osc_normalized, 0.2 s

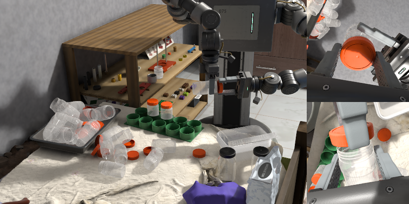R 507 -93 262, 0 0 -100, 95 30 0, 54. L 494 -47 267, 26 -97 0, 26 7 96, 55. Base. Camera 1983 2 923, -88 -20 -44, -20 98 -5

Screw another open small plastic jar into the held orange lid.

[-0.016, 0.060, -0.001, -0.013, 0.004, 0.016, 0.19, 0.000, 0.000, 0.000, 0.000, 0.000, 0.000, 0.18, 0.000, 0.000, 0.000]
